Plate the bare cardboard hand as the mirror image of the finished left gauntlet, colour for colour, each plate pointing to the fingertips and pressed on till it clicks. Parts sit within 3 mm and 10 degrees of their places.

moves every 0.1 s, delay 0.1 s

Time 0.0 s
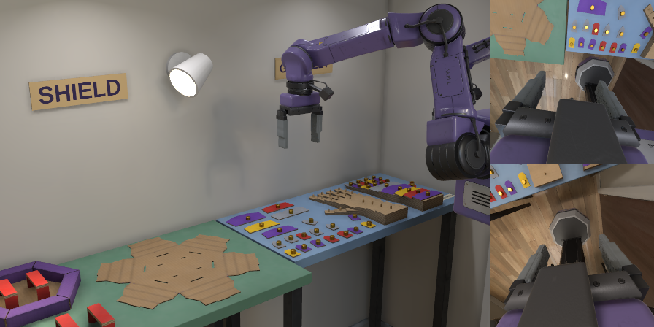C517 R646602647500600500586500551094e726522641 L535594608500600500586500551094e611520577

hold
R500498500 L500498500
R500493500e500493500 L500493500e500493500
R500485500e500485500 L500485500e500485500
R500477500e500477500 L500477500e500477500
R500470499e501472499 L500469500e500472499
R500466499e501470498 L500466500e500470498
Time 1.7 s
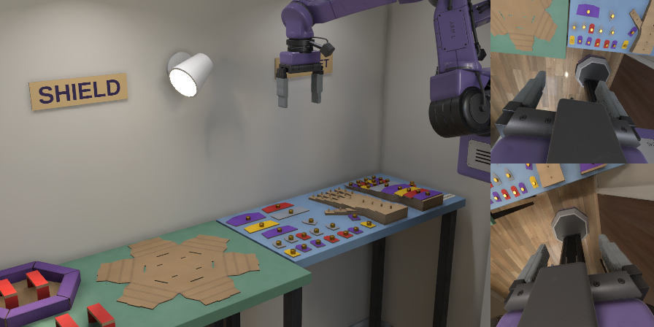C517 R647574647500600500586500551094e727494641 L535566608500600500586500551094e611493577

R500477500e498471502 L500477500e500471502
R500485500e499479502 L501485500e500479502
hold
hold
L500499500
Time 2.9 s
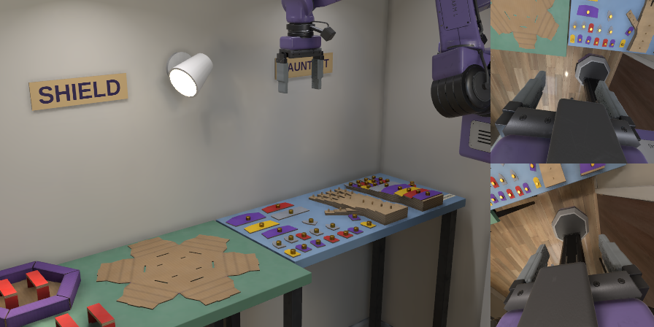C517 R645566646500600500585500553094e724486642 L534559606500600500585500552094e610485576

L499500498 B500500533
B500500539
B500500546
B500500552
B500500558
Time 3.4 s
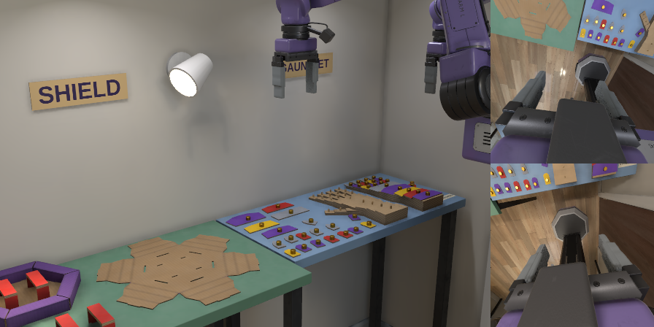C517 R634566642500600500577500564094e712486649 L530559586500600500577500564094e609485566

R499500499 L499500499 B500500563
B500500568
B500500572
L500499499 B500500576
B500500580
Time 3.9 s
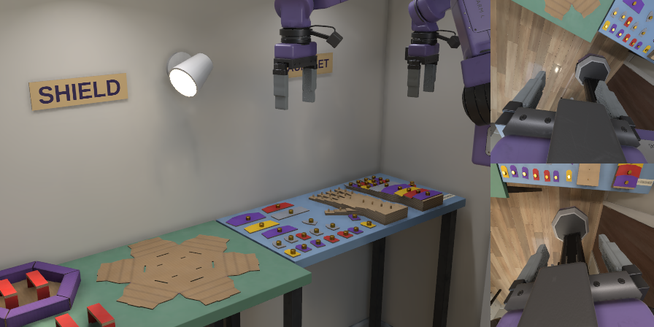C517 R615567630500600500560500580094e689486656 L527559551500600500560500580094e610485550

L501499499 B500500583
B500500585
B500500587
B500500588
B500500589
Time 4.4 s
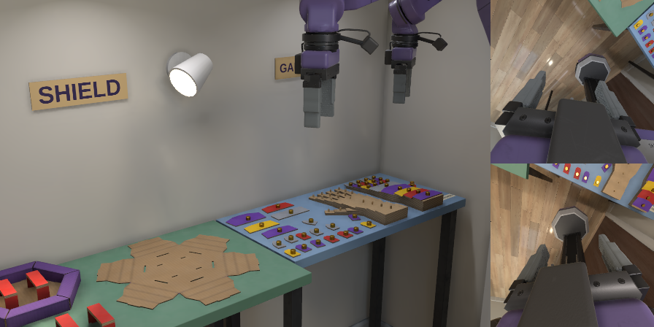C517 R598567609500600500533500595094e659486656 L538559507500600500533500594094e617485531

B500500589
B500500588
B500500586
B500500585
B500500583
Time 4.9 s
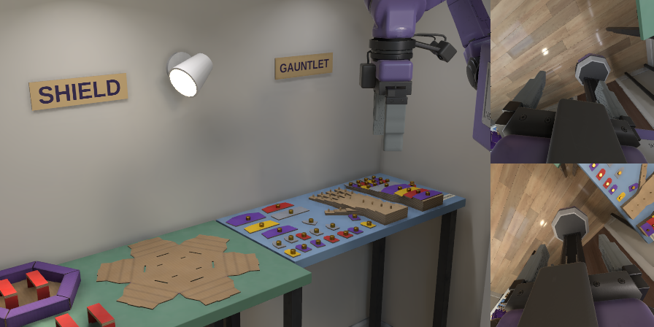C517 R587567583500600500502500600094e631486646 L561559467500600500502500600094e629485514

B500500579
B500500575
B500500571
B500500567
B500500561
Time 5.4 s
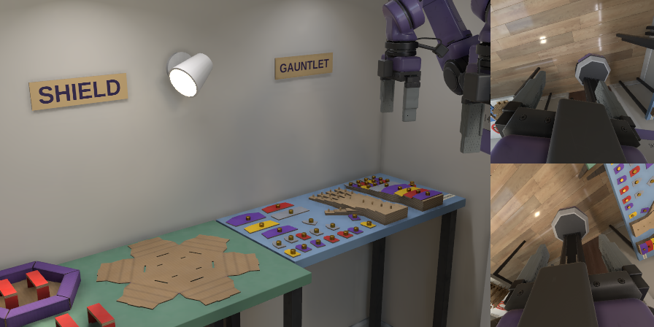C517 R584567558500600500474500597094e610486632 L591559440500600500474500597094e643485504

B500500556
L499500501 B500500550
B500500544
R500500501 B500500536
B500500530
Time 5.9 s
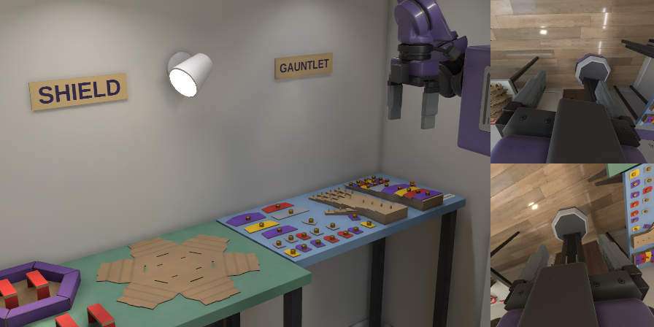C517 R587566541500600500457500590094e599486620 L615559427500600500457500590094e653485500

B500500523
B500500516
R500500501 L499500501 B500500508
B501500500
B504500491
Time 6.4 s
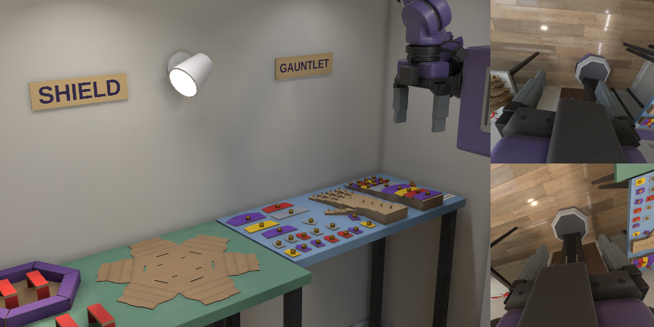C517 R588567536500600500451500587094e596486616 L623559424500600500451500587094e656485499

R499500501 B508500480
L498500500 B513500470
R497500501 L496500500 B518499460
B522499451
B526499443
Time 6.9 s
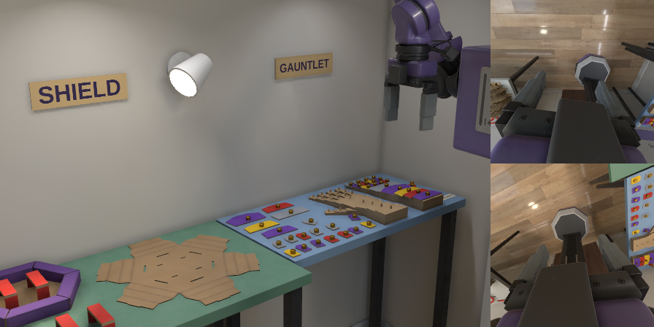C517 R581566542500600500460500592094e596486622 L605558427500600500460500592094e643485498

B529498436
R500500501 L499500501 B532498429
L499500502 B533498424
B535497421
B537497417
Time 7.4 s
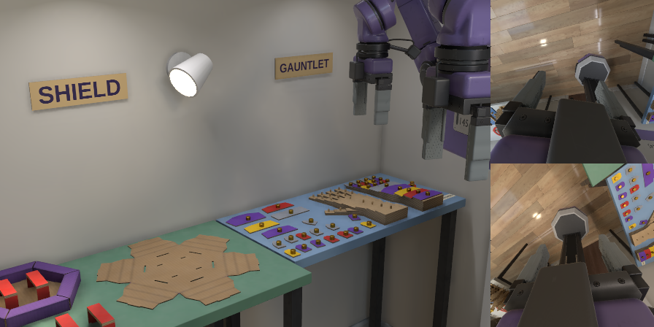C517 R564566560500600500483500599094e599486634 L559559442500600500484500599094e612485502

B538497417
B538497418
R500500501 B537497417
B536497420
L501499501 B534497424
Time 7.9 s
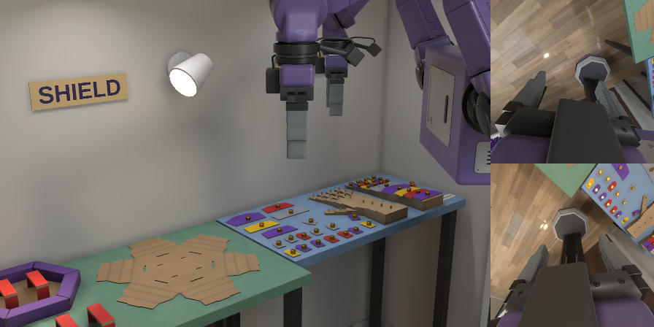C517 R550567586500600500514500599094e606486646 L510559475500600500514500599094e579485517

B532497429
B529498436
B526498444
B523498451
R501499498 L501499498 B519499459
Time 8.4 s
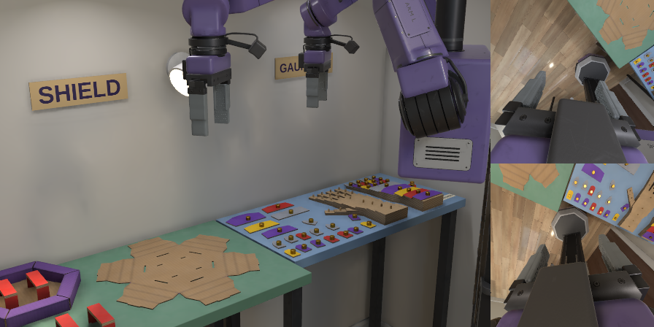C517 R545567610500600499537500593094e613486654 L479559512500600500537500593094e557485534

L501499498 B514499469
B509499479
L502500497 B505499488
L502500497
R501500498 L502500497
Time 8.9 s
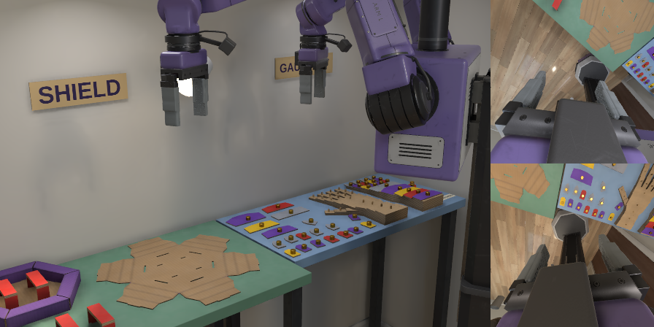C517 R544566618500600499545500589094e615486656 L471559525500600500545500589094e552485539

hold
hold
hold
R507500511500500500460e506508515 B500500500
R514500523500500500460e514517532
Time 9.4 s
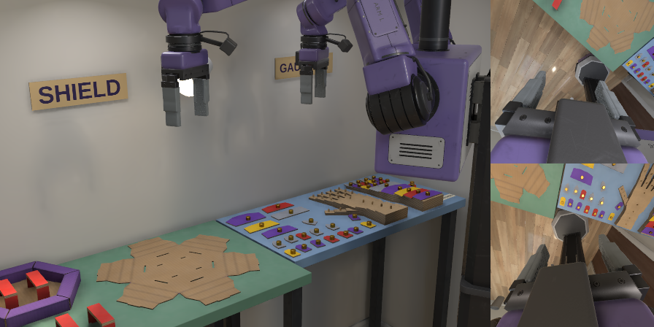C517 R545567617500600500545500589090e615486656 L471559525500600500545500589094e552485539

R524499538500502500460e527530550
R532500551500505500476e536542558
R536503559500507500500e542554561
R536509560501508500500e543564558
R531525551501508499500e534570552
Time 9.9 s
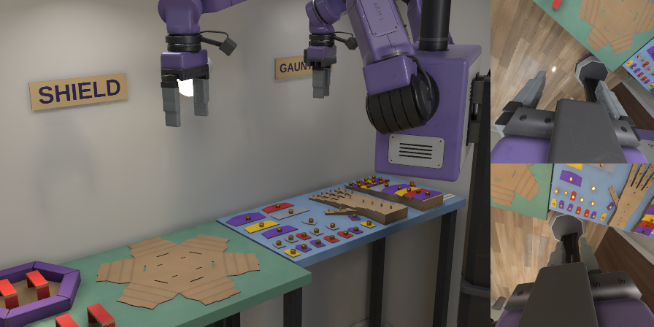C517 R554567634499600499549501587030e628503678 L471559525500600500545500589094e552485539

R525543541501508499500e526568541
R519558530501508499500e518559530
R514566523501508500500
R511570517501508500500
R509571513501508500500
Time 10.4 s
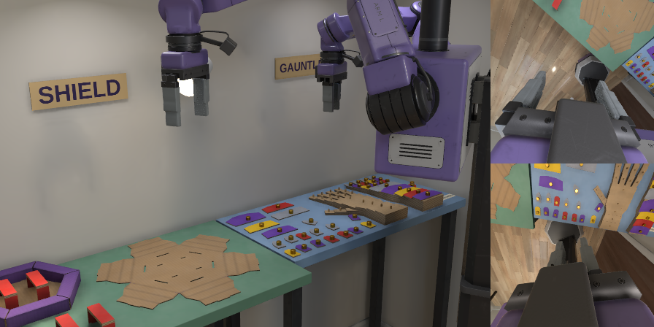C517 R562585649500600500558500582030e635525691 L471559525500600500545500589094e552485539

R508572510500507500500
R507572509500507500500
R506572508500508500500
R505572507500508500500
R504573506500508500500e480517506
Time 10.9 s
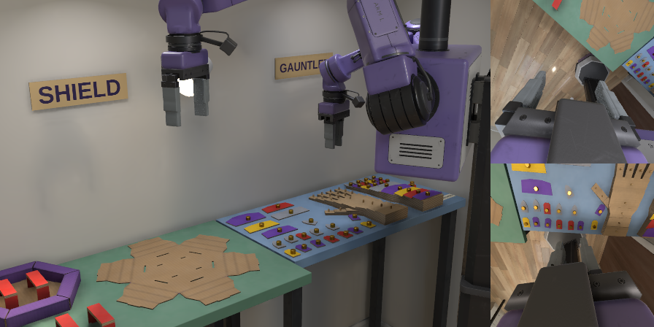C517 R565613653501600500566500575030e633534694 L471559525500600500545500589094e552485539

R503573505500507501500e474517505
R503573503500507501500e471519505
R502573503500508501500e466519504
R502573502500508501500e462523502
R501572502500508501500e460526500
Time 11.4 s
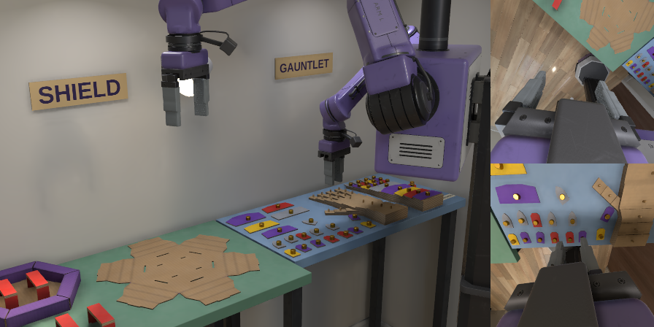C517 R566641655501600500574500568030e621541695 L471559525500600500545500589094e552485539

R500563500500507501500e467526500
R500550500500507501500
R499531499
R500516499
hold
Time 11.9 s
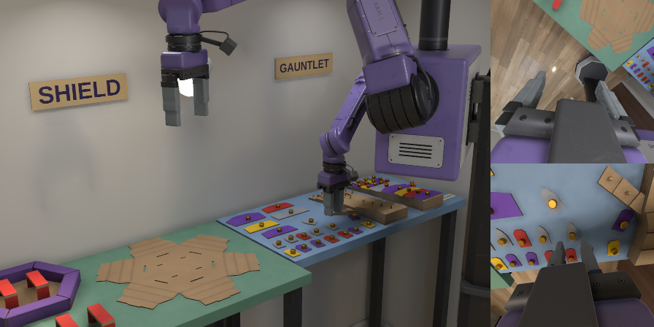C517 R566662655500600500579500561030e611549694 L471559525500600500545500589094e552485539

hold
hold
hold
R499515502
R499528502
R499529502
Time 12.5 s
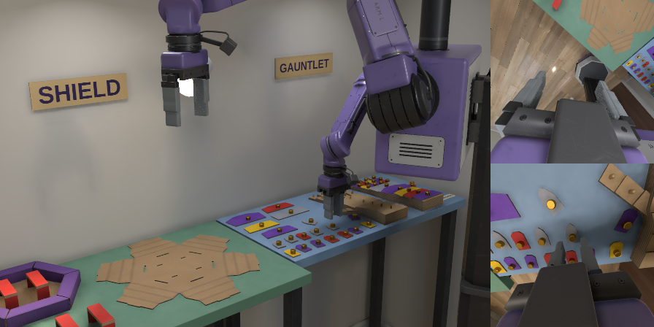C517 R566665655500600500580500560030e609551694 L471559525500600500545500589094e552485539

R499519501
hold
hold
hold
R500500500500500500481
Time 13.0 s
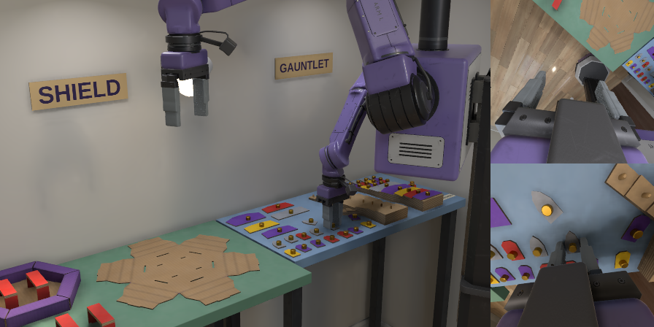C517 R566671656500600500580500560030e607553693 L471559525500600500545500589094e552485539

R500500500
hold
hold
R500498500
R501487501
R502474505
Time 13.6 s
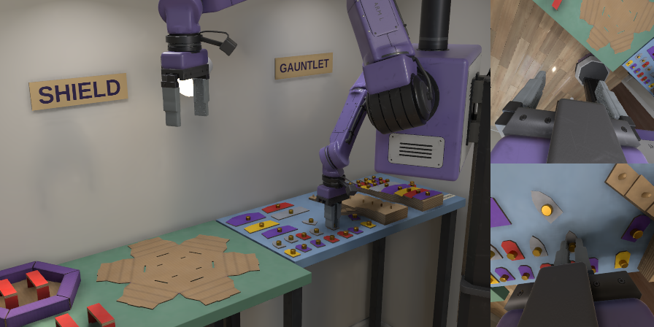C517 R566671656500600500580500560014e607553693 L471559525500600500545500589094e552485539

R505462519500501500500e538480506
R509457535500502500500e556479506
R514464551500504500500e565487503
R517475562500504500500e566497499
R519487569500505499500
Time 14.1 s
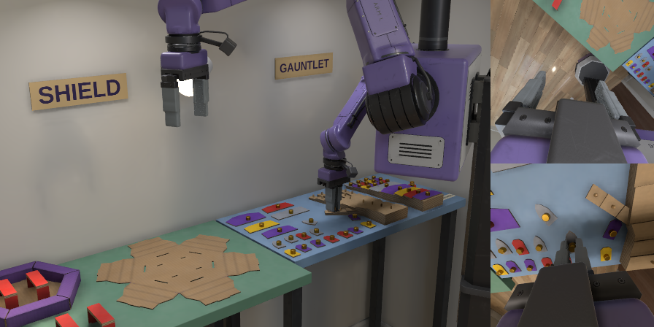C517 R568657667499600500581501558014e627546696 L471559525500600500545500589094e552485539

R520494573500504499500
R520498575500505499500
R520499575500504500500
R520500575501505500500
R521500575501504500500
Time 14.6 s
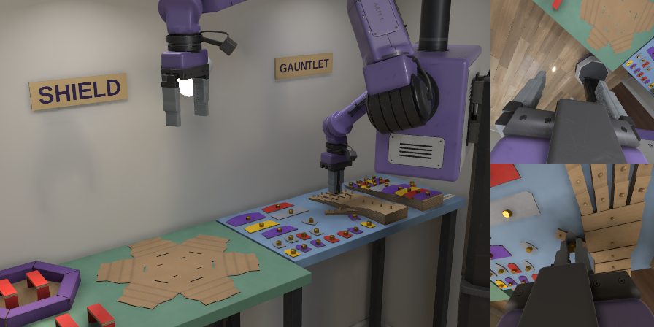C517 R575655695500600499584501554014e642549694 L471559525500600500545500589094e552485539

R521500575501504500500
R520501575501504500500
R520504575500505500500e485499505
R518509572501505500500e474500507
R515515559501505500500e470503507
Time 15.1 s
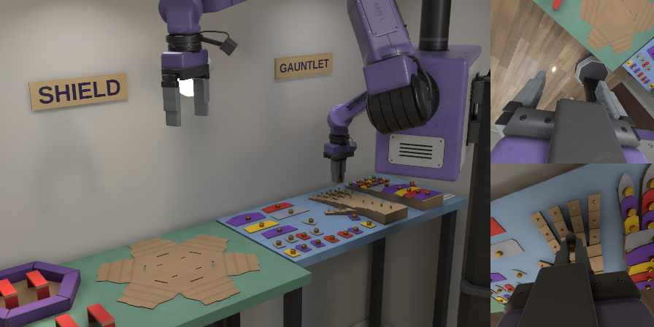C517 R582656724500600499588500548014e640549694 L471559525500600500545500589094e552485539

R510519543501504500500e470507505 Le500500500
R505516525
R502510512
hold
hold
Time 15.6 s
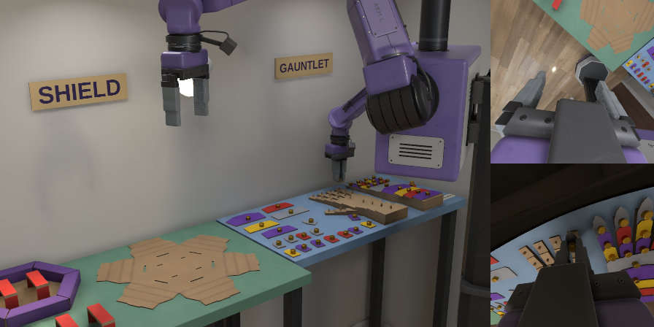C517 R585661738500600500589500545014e632551696 L471559525500600500545500589094e552485539

hold
hold
R501509500
R502518499
R502521499
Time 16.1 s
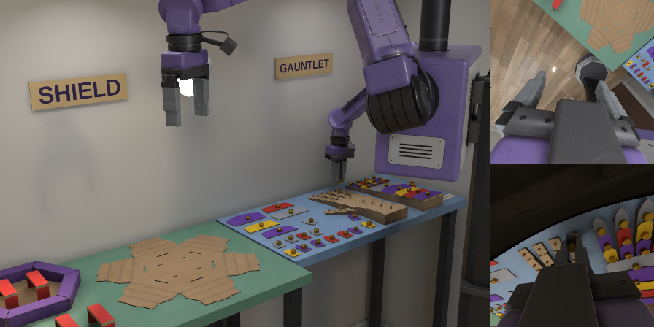C517 R585663738500600500589500545014e631552696 L471559525500600500545500589094e552485539

R501519499
R500514500
R500511500
R500510500
R500510500
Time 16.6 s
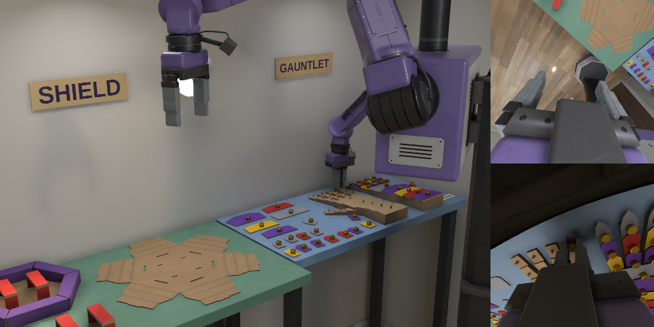C517 R586669738500600500589500545015e627555696 L471559525500600500545500589094e552485539

R500511500
R500508500500501500506
R500504500
R500501500
hold
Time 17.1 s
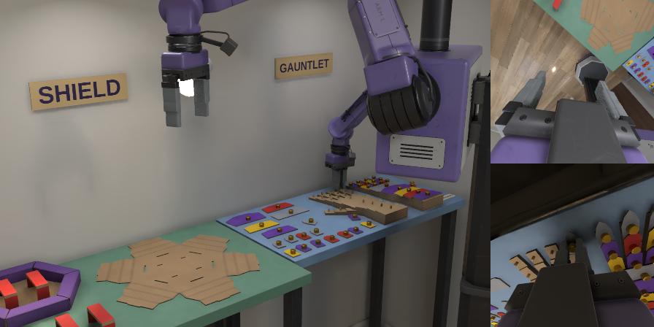C517 R586670738500600500590500544015e626555696 L472559524500600500545500589094e552485539

R500500500
hold
hold
hold
R500500500500500500510
R500500500500500500508
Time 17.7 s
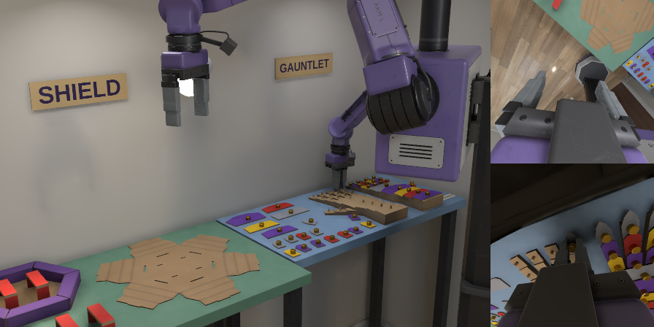C517 R586669738500600500590500544025e627555696 L471559525500600500545500589094e552485539

R500501500
hold
R500499500
R499488499
R497476495500499500507
R491465482500495500500
R483463466500490500500e531483496
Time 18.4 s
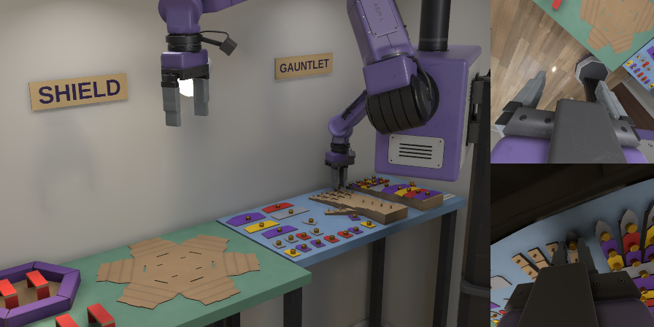C517 R585666738500600500590500545030e630551696 L471559525500600500545500589094e552485539

R475470451500486500500e526489496
R470480442500484500500
R467489438500483500500
R467495436500483500500
R466498435500483500500
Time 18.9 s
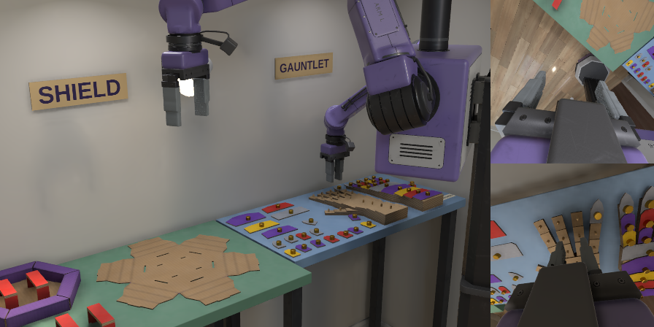C517 R577656720500600500581500559030e637548695 L472559525500600500545500589094e552485539

R466500434499484500500e474492503
R466500434499483500500e468493503
R467500434499483500500
R467500435499483500500
R466502435500483500500
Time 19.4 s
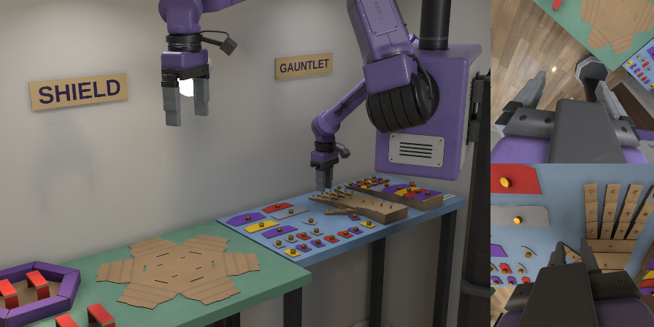C517 R563656692500600500564500577030e623544696 L471558525500600500545500589094e552484540

R467507435500484500500e446497494
R468512438500483500500e444503491
R475519449499483500500
R482522464499484500500
R490518479499488501500
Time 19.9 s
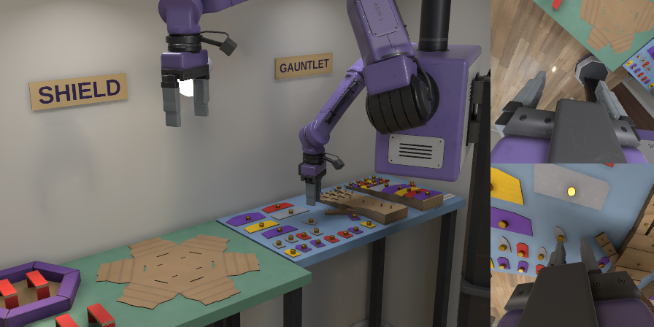C517 R552660669501600501545499589030e603545692 L471559525500600500545500589094e552485539

hold
hold
hold
R500500500500500500500
hold
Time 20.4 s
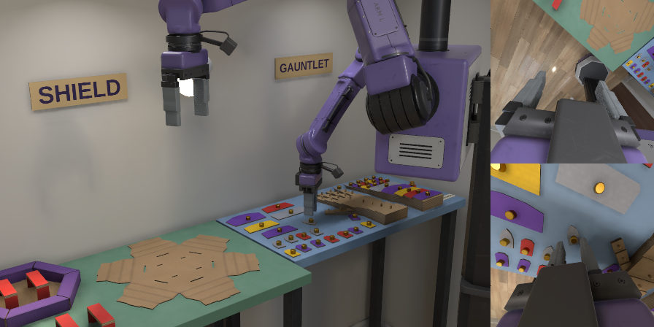C517 R550664665500600500538500593030e600546691 L471559525500600500545500589094e552485539

R500503500
R501514501500501500500
R503525502500502500500
R503525502
R502517501
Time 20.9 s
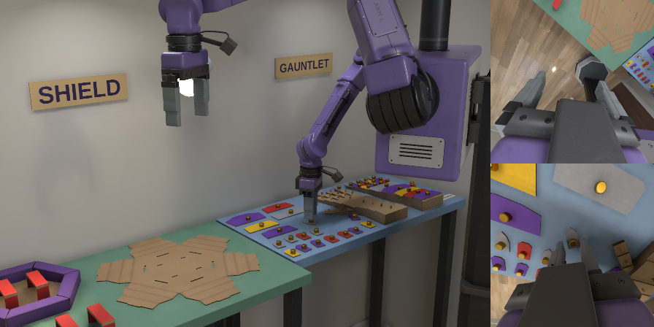C517 R551669666500600500539500592030e598549690 L471559525500600500545500589094e552485539

hold
hold
hold
R500500500500500500480
hold
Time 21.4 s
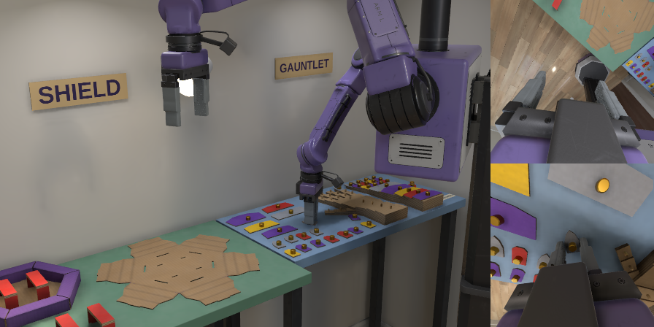C517 R551671666500600500539500592027e597550690 L471559525500600500545500589094e552485539

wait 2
R500498500
R501488501500500500506e509496503
R502476505500501500500
R508465519500505500500
R515462534500509500500
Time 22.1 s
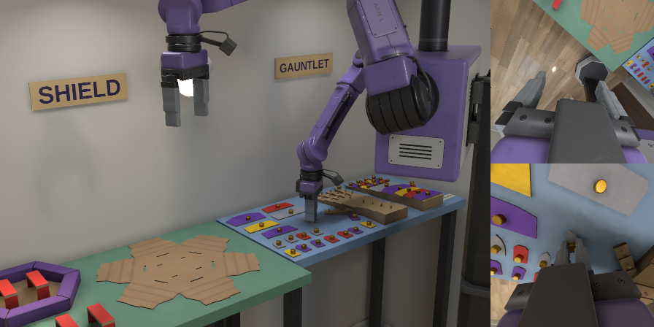C517 R551667667500600500540500592014e602547692 L471559525500600500545500589094e552485539

R522469549500513500500
R526480558500515500500e552493508
R528490564500516499500e550502506
R529496567500516499500
R530498568500516499500
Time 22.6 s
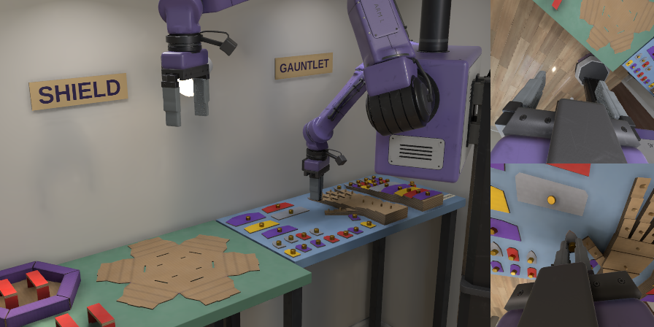C517 R559657687500600500555500583014e621544695 L471558525500600500545500589094e552485539

R530500568500516500500
R530500568501516500500
R530500568501516500500
R529503568501516500500e511509500
R528507565500516500500e505510500
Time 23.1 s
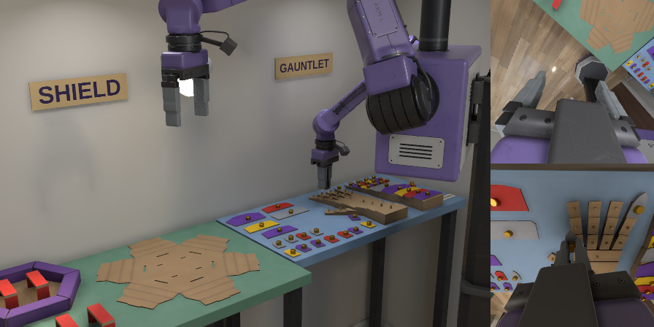C517 R570657713500600500572500570014e630547696 L471559525500600500545500589094e552485539

R523512554500515500500
R517515541501515500500
R510512525501511500500
hold
hold
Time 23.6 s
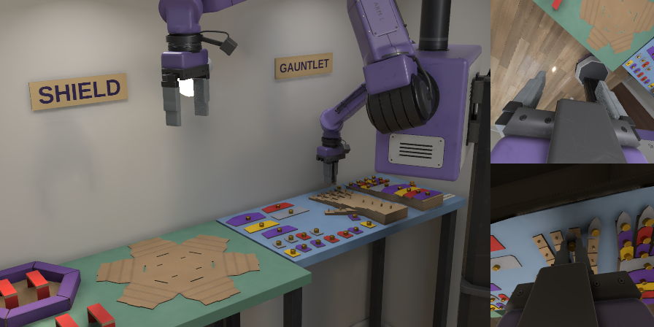C517 R577662732500600500584500555014e628550696 L471559525500600500545500589094e552485539

hold
hold
hold
R500509500
R500517500
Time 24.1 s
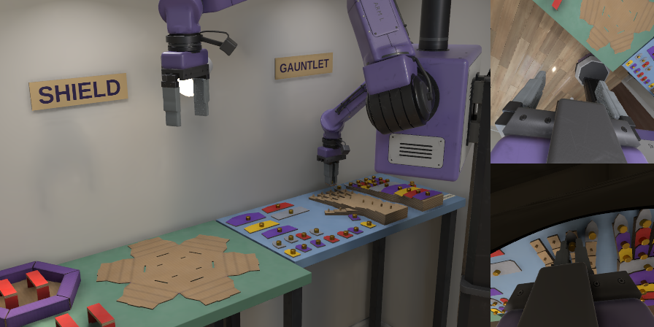C517 R577662732500600500584500554014e627551696 L471559525500600500545500589094e552485539

R500520500
R500518500
R500514500
R500511500
R500511500
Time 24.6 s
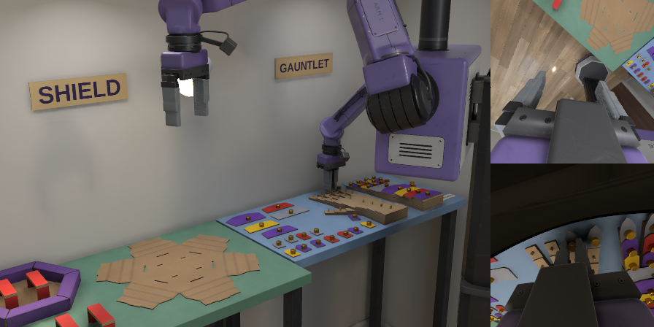C517 R577669732500600500584500554014e623554696 L471559525500600500545500589094e552485539

R500511500
R500511500500501500500
hold
R500505500
R501501500
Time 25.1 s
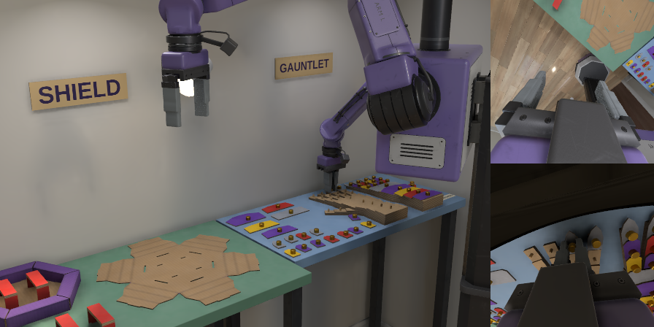C517 R577670732500600501585500553015e622555696 L472559524500600500545500589094e552485539

hold
hold
hold
R500501500
hold
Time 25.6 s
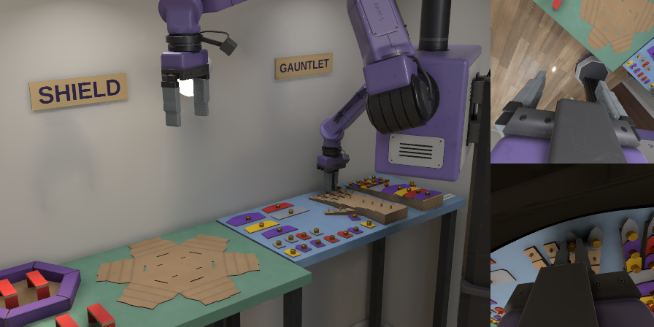C517 R577670732500600500585500553015e622554696 L471559525500600500545500589094e552485539

hold
R500501500500500500510
R500501500500500500509
hold
hold
R500494500
